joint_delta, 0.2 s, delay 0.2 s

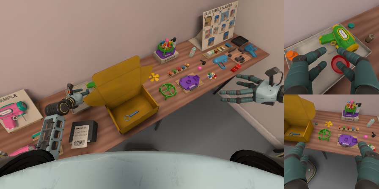R joints -34 40 50 124 93 -77 45, 385 -384 307, 59 49 -64, 64 -77 0, 112, tips 19 -66 131, 19 66 131, -19 66 131, -19 -66 131. L joints -19 17 14 107 34 -43 73, 480 361 102, 76 -5 -64, -7 -100 0, 22, tips 19 19 131, 19 -19 131, -19 -19 131, -19 19 131. Torso joints 807. Base. Head 0 60. Camera 118 -1 711, 50 0 -87, 0 -100 0

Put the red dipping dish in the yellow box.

Ri500500500m500500500 L527497473408516565462499i500500500m500500500r500500500
